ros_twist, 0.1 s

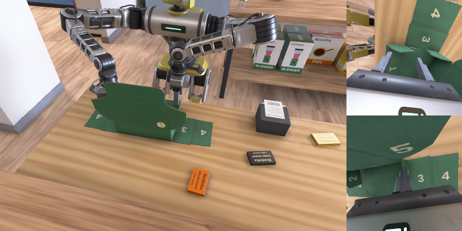R 493 -124 91, 25 20 -95, 13 -98 -17, 0. L 346 98 117, 1 0 -100, 100 9 1, 64. Base. Camera 1070 308 711, -69 -22 -68, -31 95 0

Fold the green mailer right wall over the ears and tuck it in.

right_twist: {linear: {x: 0.000, y: 0.000, z: 0.000}, angular: {x: 0.00, y: 0.00, z: 0.00}}
right_gripper: {position: 0.000}
left_twist: {linear: {x: 0.015, y: 0.013, z: -0.059}, angular: {x: 0.00, y: 0.00, z: 0.00}}
left_gripper: {position: 0.064}
cmd_vel: {linear: {x: 0.000, y: 0.000}, angular: {z: 0.00}}
